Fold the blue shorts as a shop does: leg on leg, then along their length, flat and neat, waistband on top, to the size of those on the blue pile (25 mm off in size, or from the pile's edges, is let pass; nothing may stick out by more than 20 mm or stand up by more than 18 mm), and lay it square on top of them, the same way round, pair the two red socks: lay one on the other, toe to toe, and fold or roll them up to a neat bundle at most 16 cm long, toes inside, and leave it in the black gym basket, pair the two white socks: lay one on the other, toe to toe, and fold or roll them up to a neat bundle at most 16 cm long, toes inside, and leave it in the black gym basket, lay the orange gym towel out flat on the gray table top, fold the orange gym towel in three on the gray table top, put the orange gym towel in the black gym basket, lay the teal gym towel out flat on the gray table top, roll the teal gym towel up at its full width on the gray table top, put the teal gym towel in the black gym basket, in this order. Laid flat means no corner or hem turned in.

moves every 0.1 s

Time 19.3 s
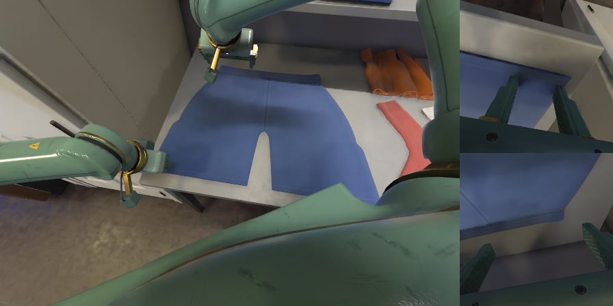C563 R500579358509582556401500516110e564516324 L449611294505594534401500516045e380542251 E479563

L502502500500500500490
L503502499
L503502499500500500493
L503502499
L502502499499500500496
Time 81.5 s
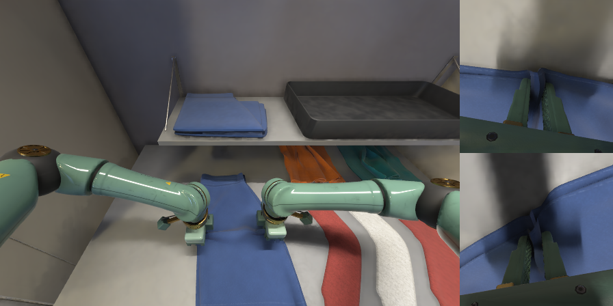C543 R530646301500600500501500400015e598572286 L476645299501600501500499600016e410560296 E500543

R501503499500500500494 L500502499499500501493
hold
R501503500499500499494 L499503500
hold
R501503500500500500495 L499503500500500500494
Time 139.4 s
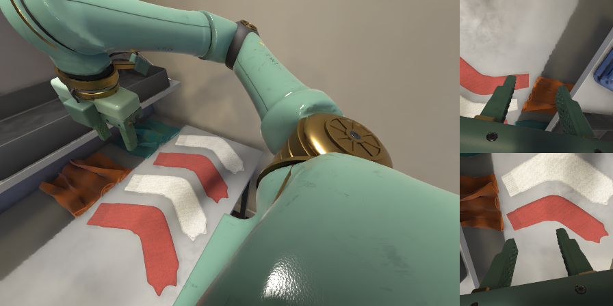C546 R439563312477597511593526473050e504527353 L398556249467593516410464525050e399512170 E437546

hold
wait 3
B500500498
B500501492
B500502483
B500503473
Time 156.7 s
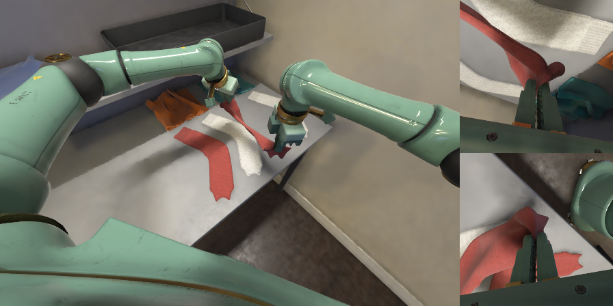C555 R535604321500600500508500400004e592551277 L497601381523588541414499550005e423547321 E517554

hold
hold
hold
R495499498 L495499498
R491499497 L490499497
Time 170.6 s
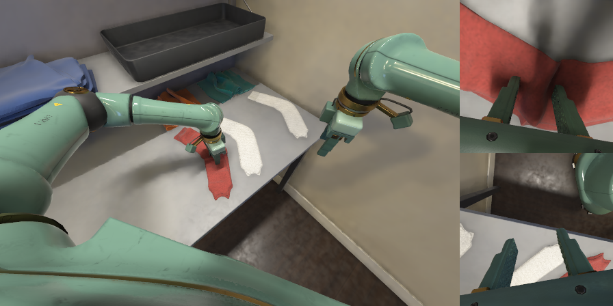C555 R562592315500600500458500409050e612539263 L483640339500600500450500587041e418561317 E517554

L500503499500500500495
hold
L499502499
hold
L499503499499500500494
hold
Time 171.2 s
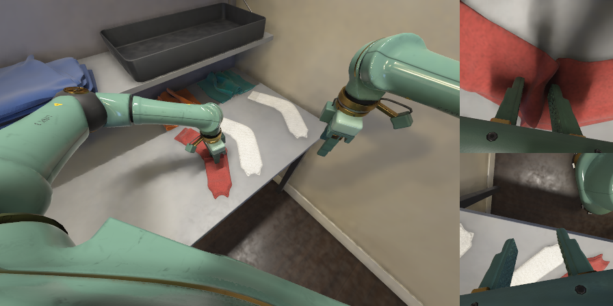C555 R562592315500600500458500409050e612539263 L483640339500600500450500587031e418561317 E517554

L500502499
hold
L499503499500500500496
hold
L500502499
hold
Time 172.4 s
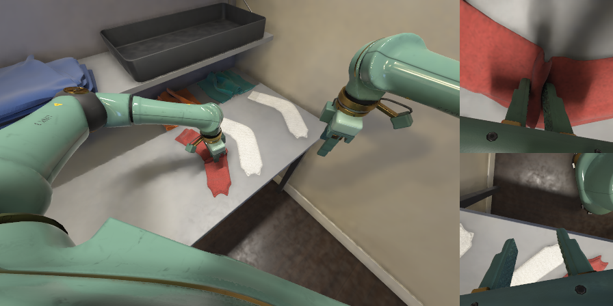C555 R562592315500600500458500409050e612539263 L483640339500600500451500587018e418561316 E517554

L499503499
hold
L499502499500500501495
hold
hold
L499503499
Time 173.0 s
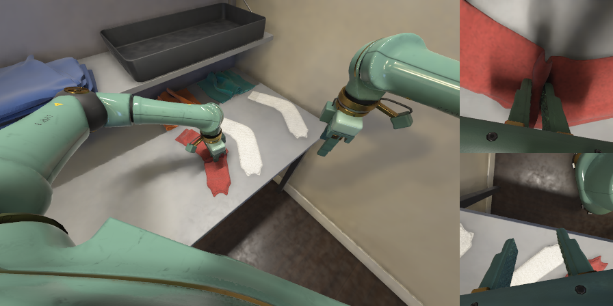C555 R562592315500600500458500409050e612539263 L483640339500600500451499587014e419561317 E517554

L499503499500500500495
hold
hold
L499502499
L499502499499500500497
hold
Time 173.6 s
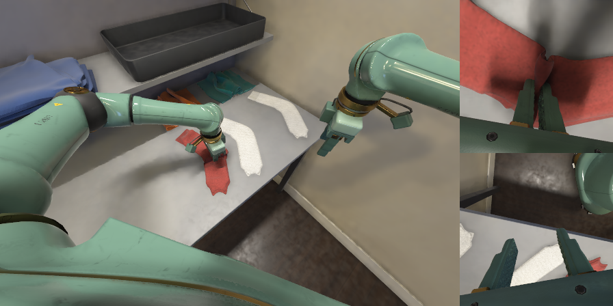C555 R562592315500600500458500409050e612539263 L483640339500600500451500587007e419561317 E517554

L500503499
hold
hold
L499502499
hold
hold
hold
L500503499
hold
hold
L499502499
hold
hold
hold
L500503499
hold
hold
L499502499
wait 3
L500503499
hold
hold
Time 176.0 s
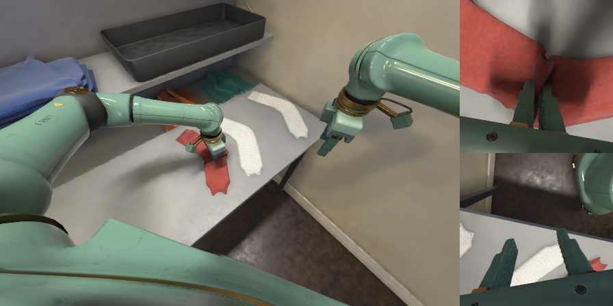C555 R562592315500600500458500409050e612539263 L483640339500600500451500587007e419561317 E517554

hold
L499502499
hold
hold
hold
hold
L500503499
hold
hold
hold
L499502499
hold
hold
hold
L499503499
hold
hold
hold
hold
L499502499
hold
hold
L499503499
hold
hold
hold
L499502499
hold
hold
L499503499
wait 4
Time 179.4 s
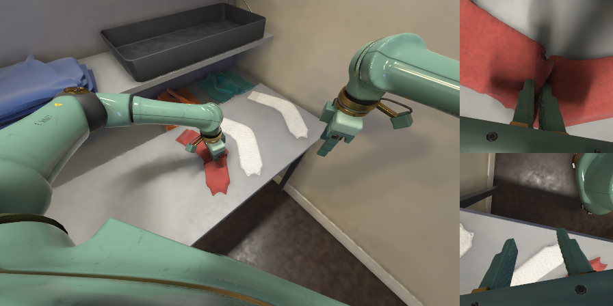C555 R562592315500600500458500409050e612539263 L483640339500600500451500587007e419561317 E517554

L499496499
L499490499
L500484499
L500480499
L499478499
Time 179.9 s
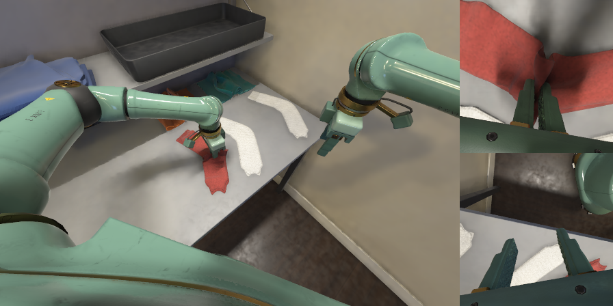C555 R562592315500600500458500409050e612539263 L483633338500600500451500587007e417557317 E517554

L499477500
L500475500
L500472500
L499471500
L498470501
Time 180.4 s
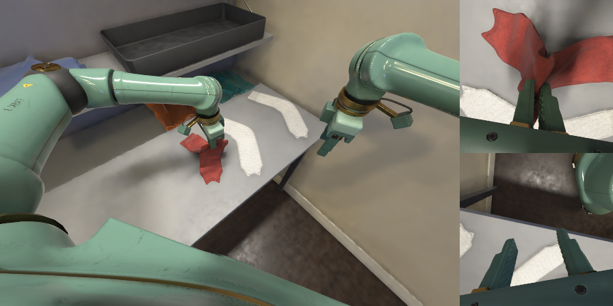C555 R562592315500600500458500409050e612539263 L483618339500600500451500587007e415550318 E517554

L498469502
L498469502
L498469502
L497469503
L496472505502500501500
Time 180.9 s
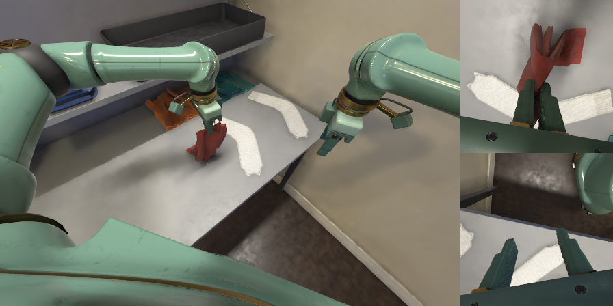C555 R562592315500600500458500409050e612539263 L481601340500600501451500587007e413540318 E517554

L495473506503500502500
L493474507504500503500
L491476509505500503500
L490478510505500503500
L489479511504500503500
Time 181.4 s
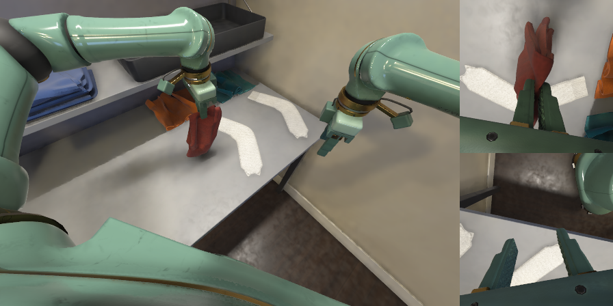C555 R562592315500600500458500409050e612539263 L477588345495599509451490586007e411532317 E517554

L489481511504500503500
L490483510504500502500
L491486509503500502500
L492489507503500502500
L495493504
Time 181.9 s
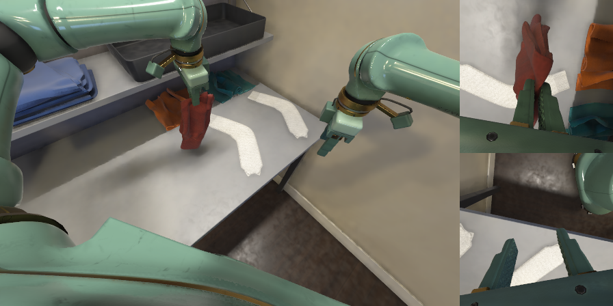C555 R562592315500600500458500409050e612539263 L472580350492599515451483586007e409527316 E517554

hold
hold
hold
hold
hold
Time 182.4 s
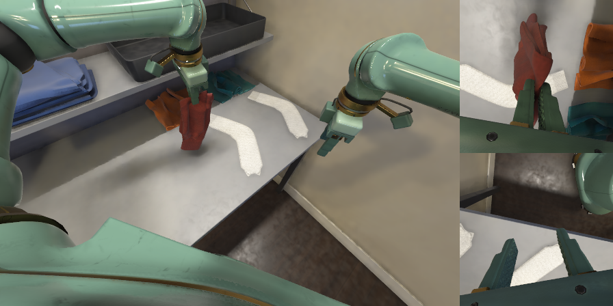C555 R562592315500600500458500409050e612539263 L472580350491598515451483586007e409527316 E517554

hold
L500500499
hold
hold
hold
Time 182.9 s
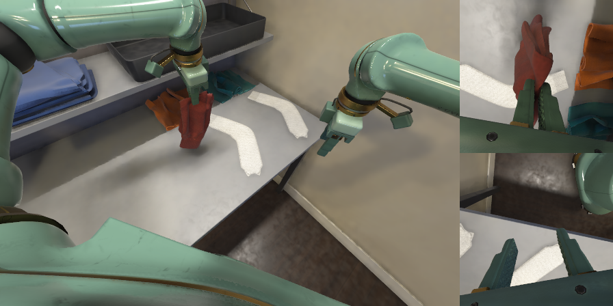C555 R562592315500600500458500409050e612539263 L472580350491599515451483586007e409527316 E517554

hold
hold
hold
hold
hold
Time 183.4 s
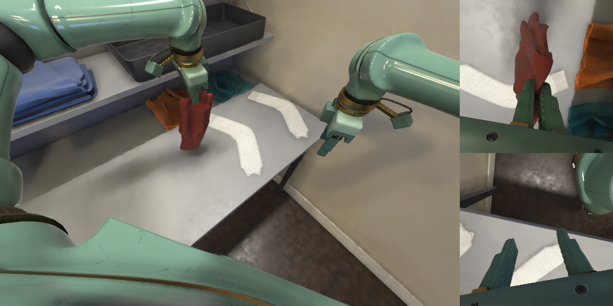C555 R562592315500600500458500409050e612539263 L472580350491599515451483586007e409527316 E517554

hold
hold
hold
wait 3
L494501503501500501500
L488503508
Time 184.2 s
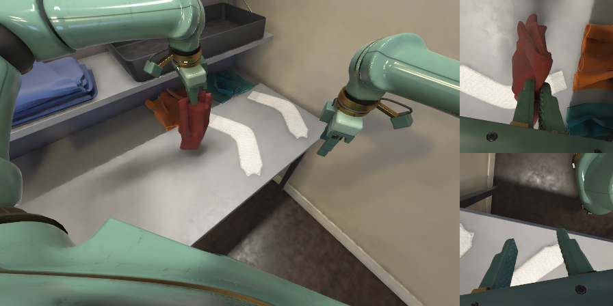C555 R562592315500600500458500409050e612539263 L470580351491598516451482586007e408527315 E517554

L485504510502500501500
L485504509502500501500
L486505508502500501500
L487506508502500501500
L488508507503500502500
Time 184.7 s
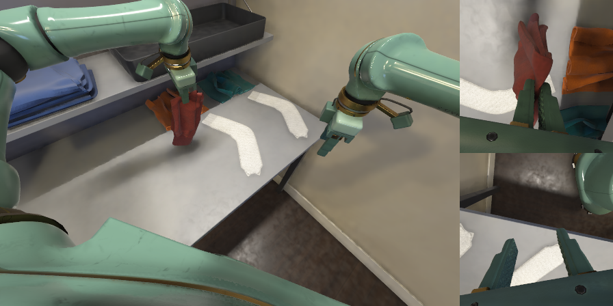C555 R562592315500600500458500409050e612539263 L462584357489598519452478585007e404530314 E517554

L490509506503500502500
L493510504503500501500
L496510501503500501500
L500512497504500502500
L503515493505500503500
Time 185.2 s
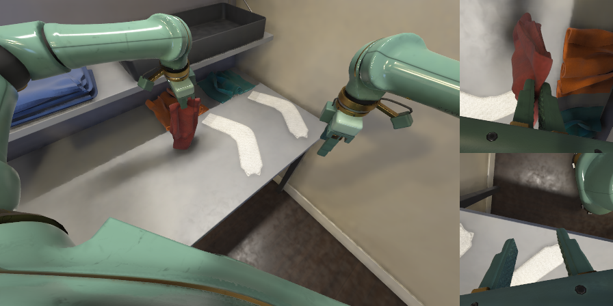C555 R562592315500600500458500409050e612539263 L460590357486596525453471583007e402534313 E517554

L506516490505500503500
L507516488505500503500
L507516487505500503500
L507516487505500503500
L507517486505500503500
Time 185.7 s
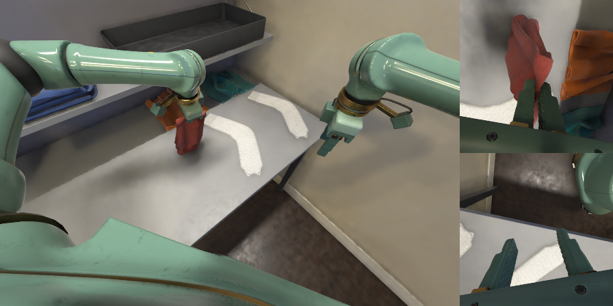C555 R562592315500600500458500409050e612539263 L464600351480592534454460580007e405537315 E517554

L507516486505500503500
L508515486505501503500
L508516486505500503500
L508516486505500503500
L508516485505500503500
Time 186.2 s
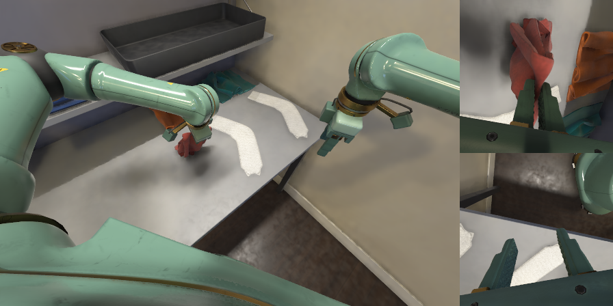C555 R562592315500600500458500409050e612539263 L468609344475587543457450575007e411541317 E517554

L507516485506500503500
L508516485506500503500
L508515486505500503500
L508515486505500504500
L507515485506500504500
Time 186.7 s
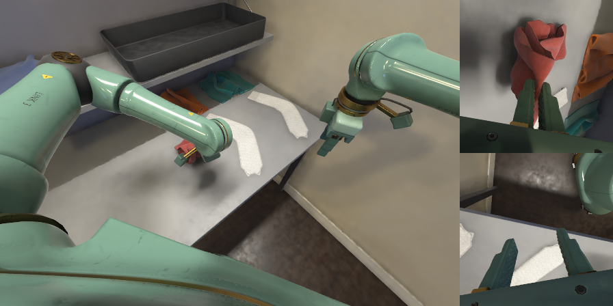C555 R562592315500600500458500409050e612539263 L473618336470580552461440569007e422546320 E517554

L507515486506500503500
L507514486505500503500
L507513486505500503500
L507513487504500502500
L507513487504500502500
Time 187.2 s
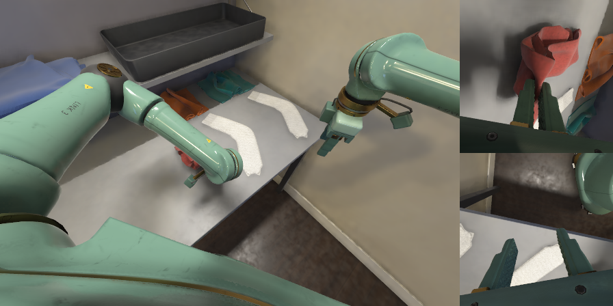C555 R562592315500600500458500409050e612539263 L476626329466573560464431563007e435551322 E517554

L507512487504500503500
L507511488504500503500
L506510488504500502500
L506510488504500502500
L506509489
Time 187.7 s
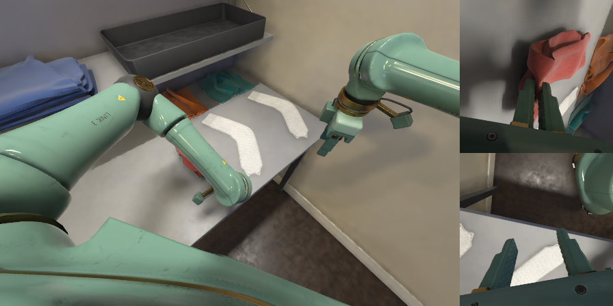C555 R562592315500600500458500409050e612539263 L480632322463566565467425558007e449556320 E517554

L506507489501500501500
L505506490501500501500
L505506490501500501500
L505505490501500501500
L504504491
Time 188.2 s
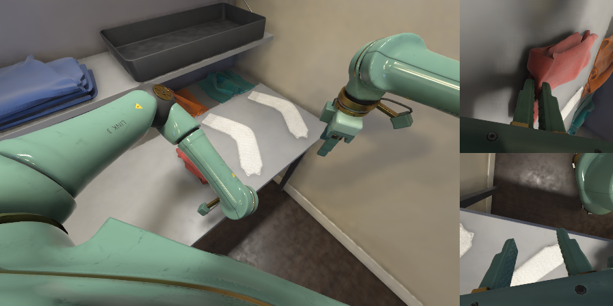C555 R562592315500600500458500409050e612539263 L483635317462564566469424556007e457559318 E517554

L503502495501500500500
hold
hold
hold
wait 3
L499498501500500500509
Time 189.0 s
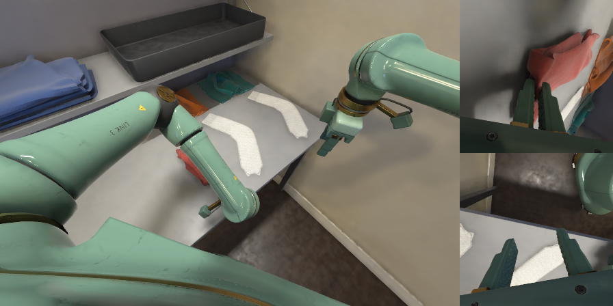C555 R562592315500600500458500409050e612539263 L484636316462564566468423556012e459560318 E517554

L498497502500500500519
L498496503
L498496503
L499497501
L500498499
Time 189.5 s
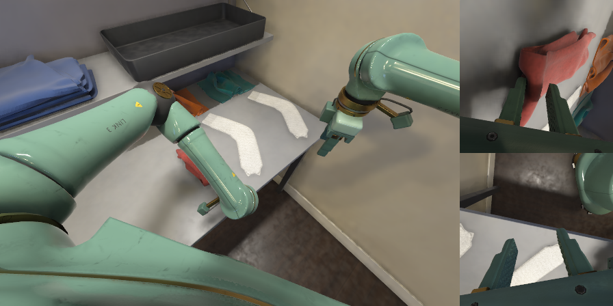C555 R562592315500600500458500409050e612539263 L483634317462564566468423556026e458558318 E517554

L501496497
L503493494
L505491491
L506491489e512494498
L506490489e512493498
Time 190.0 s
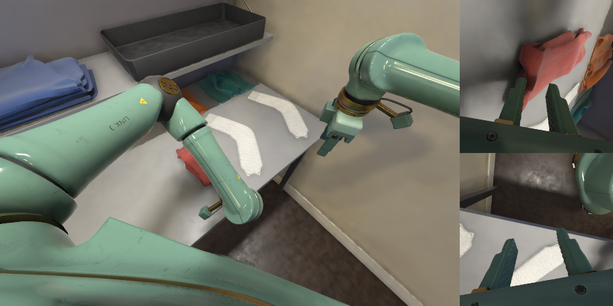C555 R562592315500600500458500409050e612539263 L485630313462564566468423556026e462555318 E517554

L505490490
L505490490
L505490491
L504494494
hold
